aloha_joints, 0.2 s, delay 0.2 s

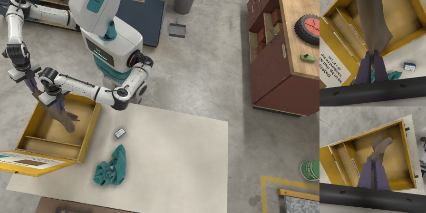R joints 125 29 -106 89 -70 86 -35, 518 -136 350, 21 1 -98, -98 -2 -21, 7. L joints 112 19 -87 83 98 -98 -24, 514 66 351, 21 1 -98, -98 -2 -21, 8. Torso joints 398. Base. Camera 586 634 1330, -39 -17 -90, -60 79 11
[1.954, 0.334, -1.520, 1.452, 1.718, -1.705, -0.416, 0.06, 2.181, 0.514, -1.854, 1.552, -1.214, 1.494, -0.618, 0.06, 0.398, 0.000, 0.000, 0.000]

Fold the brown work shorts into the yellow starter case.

[1.973, 0.374, -1.564, 1.559, 1.668, -1.657, -0.248, 0.04, 2.146, 0.502, -1.848, 1.548, -1.290, 1.411, -0.713, 0.04, 0.397, 0.000, 0.000, 0.000]
